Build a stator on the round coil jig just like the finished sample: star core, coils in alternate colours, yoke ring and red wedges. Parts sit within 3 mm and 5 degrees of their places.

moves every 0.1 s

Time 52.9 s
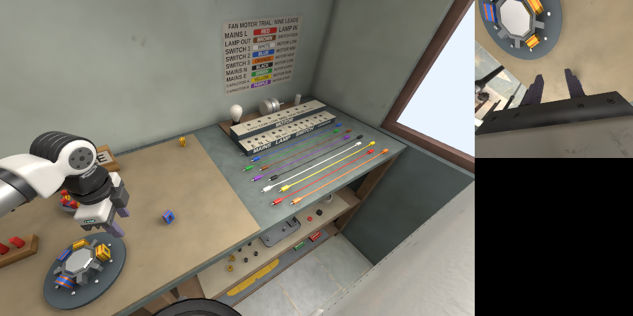C542 R433611312500600500490500599042e409553225 E470543

R544507531500538500500e490508552
R538515527500534500500
R530520522500528500500
R520521514500520500500
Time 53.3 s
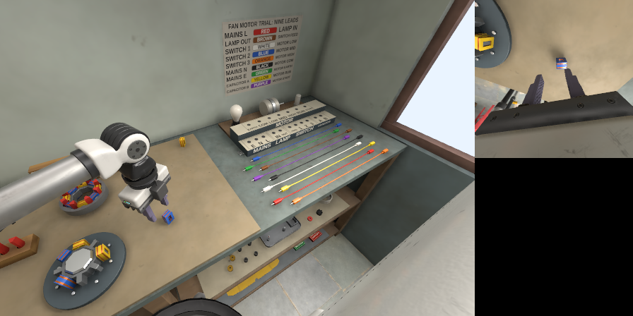C542 R449617324500600500539501592042e405556245 E470543

R511520508501512500500
R505515503501506500500
R502509501
hold
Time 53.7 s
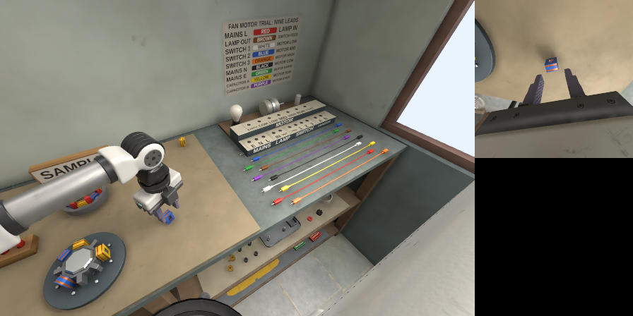C542 R452623326500600500550500587042e405560250 E470543

hold
hold
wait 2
R500504500
R499509500
